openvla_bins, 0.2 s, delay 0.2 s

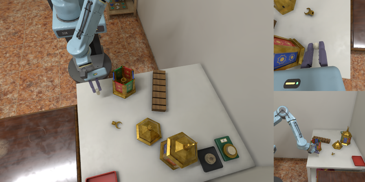R -197 -6 705, 29 92 25, -91 35 -24, 16. Camera 707, 5 -48 -88

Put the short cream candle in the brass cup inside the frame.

145 108 106 128 125 122 37
